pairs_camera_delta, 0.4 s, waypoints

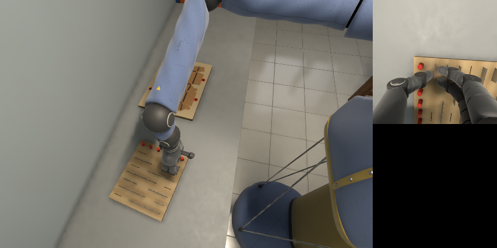R -48 167 891, 4 51 86, -38 81 -46, 11, tips 0 -17 177, 15 16 178, -15 16 178. Base. Camera 904, -4 -50 -86

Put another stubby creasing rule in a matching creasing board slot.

position x=+0 y=+9 z=+15 rotation rx=+0.0 ry=+0.0 rz=-0.1 thumb thumb_x=+0 thumb_y=+0 thumb_z=+0 index index_x=+0 index_y=+0 index_z=+0 middle middle_x=+0 middle_y=+0 middle_z=+0 | base forward=+0 left=+0 turn_left=+0.0
